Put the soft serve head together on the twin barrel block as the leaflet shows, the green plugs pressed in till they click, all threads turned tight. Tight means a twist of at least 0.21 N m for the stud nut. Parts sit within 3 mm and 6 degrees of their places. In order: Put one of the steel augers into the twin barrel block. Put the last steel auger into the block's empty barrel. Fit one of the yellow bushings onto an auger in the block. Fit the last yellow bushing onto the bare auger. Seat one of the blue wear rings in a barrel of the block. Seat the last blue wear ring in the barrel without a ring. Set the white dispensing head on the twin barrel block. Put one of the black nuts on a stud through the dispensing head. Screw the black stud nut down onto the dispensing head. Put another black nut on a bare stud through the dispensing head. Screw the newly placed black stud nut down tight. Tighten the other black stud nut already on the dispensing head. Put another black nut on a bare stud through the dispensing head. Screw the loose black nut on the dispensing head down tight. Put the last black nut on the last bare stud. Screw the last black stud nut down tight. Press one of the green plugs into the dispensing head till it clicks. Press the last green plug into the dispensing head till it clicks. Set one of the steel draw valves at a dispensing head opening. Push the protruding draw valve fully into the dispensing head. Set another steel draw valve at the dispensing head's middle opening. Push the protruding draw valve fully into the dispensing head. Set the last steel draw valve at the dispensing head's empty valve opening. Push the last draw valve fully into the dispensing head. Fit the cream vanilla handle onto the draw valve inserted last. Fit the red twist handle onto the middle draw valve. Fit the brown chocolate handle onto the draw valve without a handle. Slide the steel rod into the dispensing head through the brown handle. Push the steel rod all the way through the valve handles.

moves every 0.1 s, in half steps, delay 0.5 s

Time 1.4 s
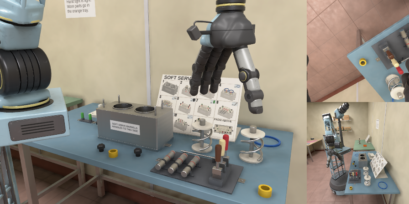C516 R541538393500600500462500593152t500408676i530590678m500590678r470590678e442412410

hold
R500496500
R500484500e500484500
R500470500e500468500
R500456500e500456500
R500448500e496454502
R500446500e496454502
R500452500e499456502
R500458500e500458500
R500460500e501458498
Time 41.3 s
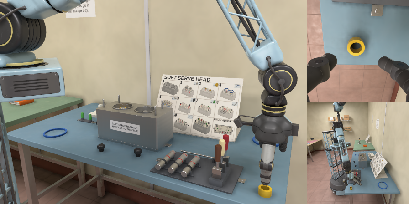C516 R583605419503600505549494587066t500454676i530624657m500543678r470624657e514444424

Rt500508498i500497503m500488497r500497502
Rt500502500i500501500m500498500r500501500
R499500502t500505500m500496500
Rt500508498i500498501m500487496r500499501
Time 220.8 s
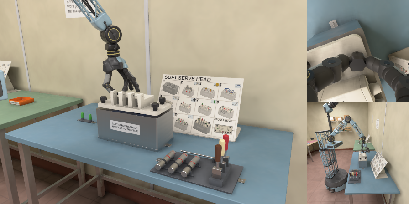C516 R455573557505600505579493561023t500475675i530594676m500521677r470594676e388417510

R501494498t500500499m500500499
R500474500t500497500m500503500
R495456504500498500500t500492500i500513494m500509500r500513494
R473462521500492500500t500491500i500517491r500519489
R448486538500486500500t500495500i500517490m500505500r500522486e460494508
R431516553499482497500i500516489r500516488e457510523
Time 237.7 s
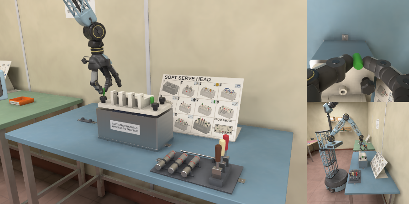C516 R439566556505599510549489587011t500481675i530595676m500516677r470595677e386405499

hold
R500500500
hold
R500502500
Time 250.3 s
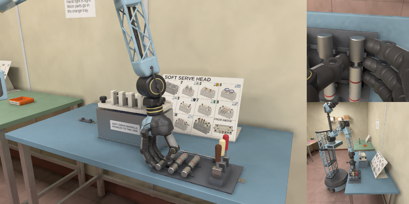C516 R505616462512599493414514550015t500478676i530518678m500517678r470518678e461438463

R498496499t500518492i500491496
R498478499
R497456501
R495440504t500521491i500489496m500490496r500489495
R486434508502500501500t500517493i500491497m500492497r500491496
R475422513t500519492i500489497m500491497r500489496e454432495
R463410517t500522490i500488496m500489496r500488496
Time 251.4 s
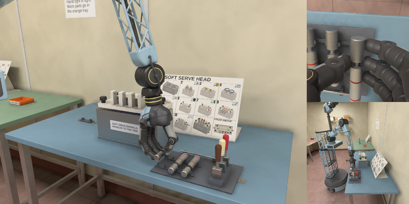C516 R503603463512599494414513550014t500479675i530518678m500516677r470518678e453425461

R418450543502500504500
R409474547502500504500
R406490547502500504500
R409492547
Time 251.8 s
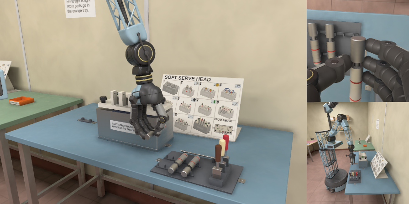C516 R494584468511599494414513550013t500480675i530518678m500516677r470518678e438408460

R425494540501500503500
R445496527
R472498515501500503500
hold
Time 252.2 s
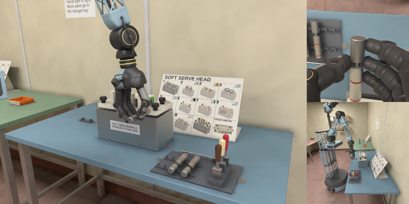C516 R477575476510599495414511550013t500480675i530517678m500516677r470518678e425400463

hold
hold
R512498522502500501500e502506508
R524498544e503512518
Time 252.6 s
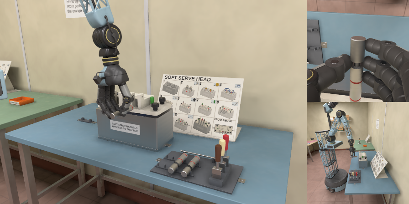C516 R463574484509600496414510550013t500480675i530517678m500516677r470518678e419398468

R530498554499500502500
R529498549
R523498538
R519498531
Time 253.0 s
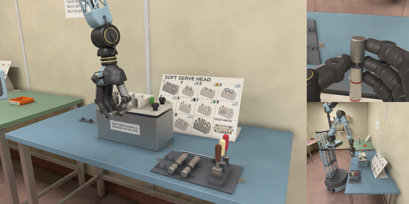C516 R463574484508600496414509550013t500480675i530517678m500516677r470518678e419398468

R515500526
R513500525
R515498526
R514498523
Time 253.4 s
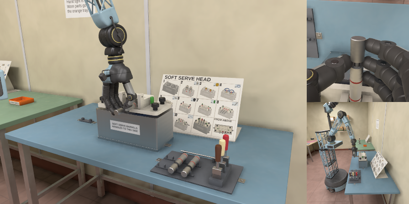C516 R468574494507600495414508550013t500480675i530517678m500516677r470518678e420401473

R509498515
hold
hold
hold
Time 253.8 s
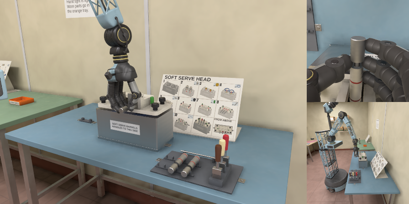C516 R471574499507600495414508550013t500480675i530517678m500516677r470518678e421402474

R500500500t500518492i500490496m500491497r500489496
Rt500506498i500496499m500497499r500496499
Rt500499500i500501500m500501500r500501500
hold
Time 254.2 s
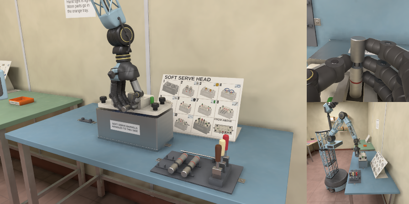C516 R473574502507600496414508550013t500480675i530517678m500516677r470518678e421403476

Ri500501500m500501500r500501500
R498500496t500500499i500501500m500501500r500501500
R488500478t500498500i500503500m500503500r500503500
R477500457t500495500i500506500m500506500r500506500
R471500444m500506500
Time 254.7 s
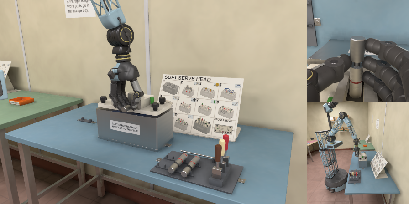C516 R473574502507600496414508550016t500478676i530519678m500517678r470519678e421403475

R470502443
R468502442
R471502444500498500500
R488506452
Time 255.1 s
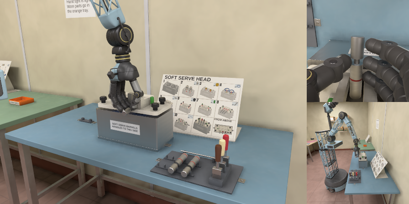C516 R471574500507600496414508550019t500477675i530521678m500520678r470521678e421402474

R506512461t500499501
R521514478
R524510492m500501500
R522502507
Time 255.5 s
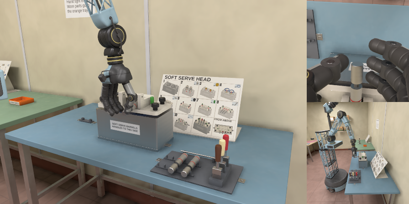C516 R465574488507600496414508550028t500473675i530525678m500525678r470525678e420399468

R516494515
R512488519
R512484522
R508490517
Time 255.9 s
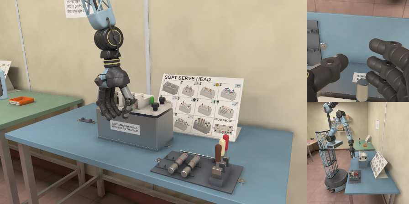C516 R467576481507600496413508549029t500472676i530525678m500525678r470526678e424400466

hold
hold
R502498501
R502500504r500499500e495500508
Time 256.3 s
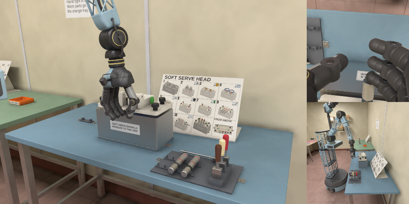C516 R470575484507600496413508549030t500472676i530525678m500526678r470526678e424400466

R509498513
R515498526
R520496532
R519498531
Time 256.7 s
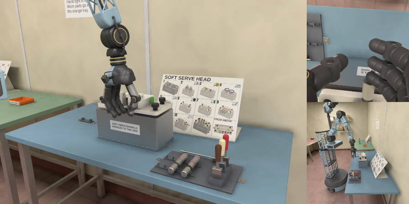C516 R470574485507600496413508549030t500472676i530525678m500526678r470526678e423400466

R515496528
R513498525
R509498515
hold
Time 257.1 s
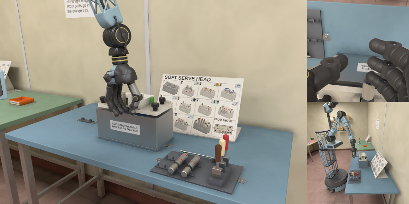C516 R473574489507600496413508549030t500472676i530525678m500526678r470525678e423401468

hold
R496484491
R493470477r500500499
R510464461501502498500
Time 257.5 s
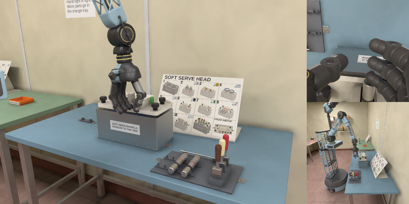C516 R475573494507600496413508549030t500472676i530525678m500526678r470525678e424402470

R534474453r500501500
R556508448498500499500
R565542446
R567560445497500498500
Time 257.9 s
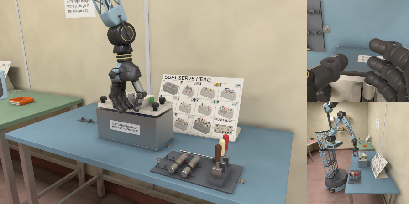C516 R475570492507600496413508549030t500472676i530525678m500526678r470525678e422400468

R567562445
R565562446499500497500
R566562447500500496500e564554488
R567562445
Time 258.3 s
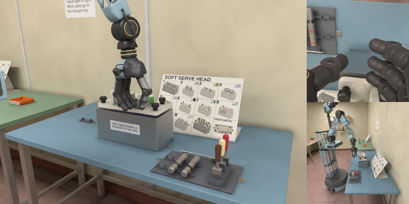C516 R484571482508600496413509549030t500472676i530525678m500526678r470526678e428401462

R565560446498500496500
R564558448
R559554452
R548544462500500496500
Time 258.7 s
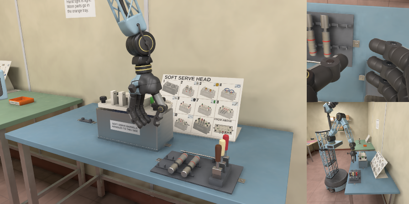C516 R499584471509599495414511549030t500472676i530525678m500526678r470526678e443412459

R535532470
R517518485
hold
R500500500
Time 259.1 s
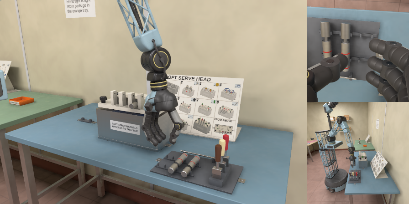C516 R510595461510599494414512549030t500472676i530525678m500526678r470526678e452421456

hold
R500504500
R500524500
R500546500
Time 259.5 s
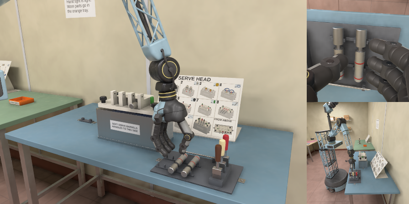C516 R517601456512599494414513549030t500472676i530525678m500526678r470526678e459428452

R500554500
R500546500
R500540500
R498538499
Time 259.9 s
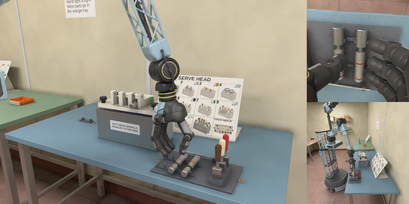C516 R517602456512599494414514549030t500472676i530525678m500526678r470526678e459428452

R500524500
hold
hold
hold
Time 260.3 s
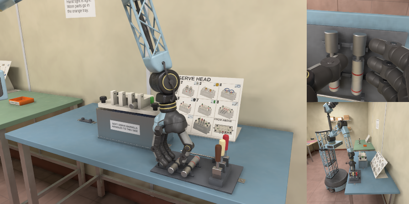C516 R517612456512599494414514549030t500472676i530525678m500526678r470526678e464436454

Rt500503499i500498500m500499500r500499500
Rt500506499i500495500m500496500r500495500
Rt500509500i500491500m500492500r500492500
Rt500505500i500495500m500490500r500490500
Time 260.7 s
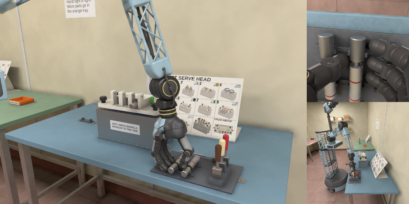C516 R517616456512599494414514549030t500472676i530525678m500526678r470526678e466440455

Rt500499500i500495500m500496500r500495500
Ri500500499m500496500r500501500
Rt500512496i500495498m500497499r500496498
Rt500523491i500490496m500492497r500490496
R500500500t500530487i500485495m500488495r500485495
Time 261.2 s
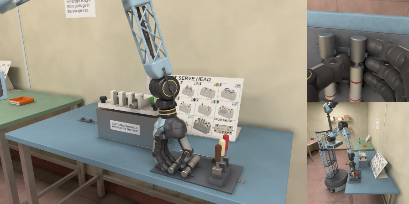C516 R517616456512599494414514549018t500478676i530519678m500519678r470519678e466440455

Rt500527487m500487494r500485494
Rt500526488
Rt500525489m500488495
Rt500524489i500486495r500486495
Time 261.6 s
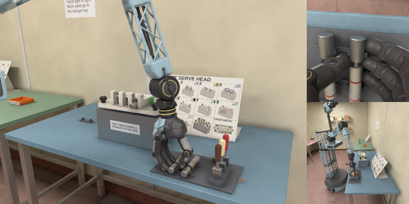C516 R517616456512599494414514549014t500479675i530518678m500517678r470518678e466440455

R500496500i500487495m500489496
R500476500
R497454501t500523489
R487438506r500486495
R473436514e462446512
R455428526499500502500
R440422535
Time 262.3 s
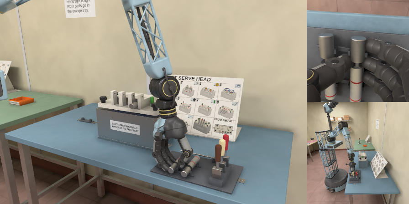C516 R517615456512599494414514549013t500480675i530518678m500517678r470518678e465439455

R430416536501500503500
R428416535
R427418537
R424420542501500503500
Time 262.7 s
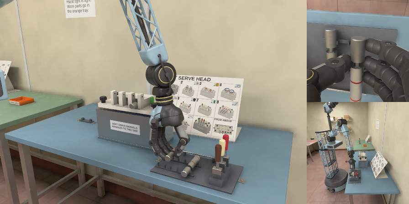C516 R511601459512599494414514549013t500480675i530518678m500517678r470518678e457427456

R420426544
R416432544501500503500
R412442546500500504500
R408448549e419454513
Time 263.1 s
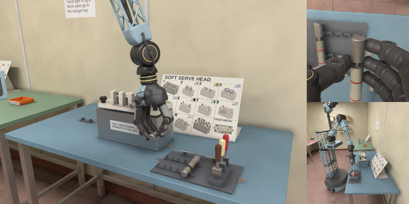C516 R497584466511599494414513549013t500480675i530518678m500517678r470518678e442411459

R405454549501500503500e419460513
R404466551502500504500e426466513
R413500549e455490526
R424536542
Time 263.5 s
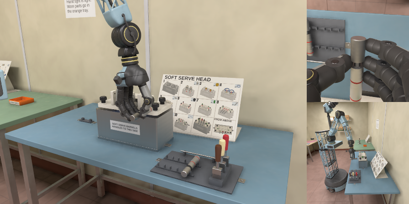C516 R479570475510599495414511549013t500480675i530518678m500517678r470518678e424398461

R446554530501500503500
R465548518
R484528507
hold
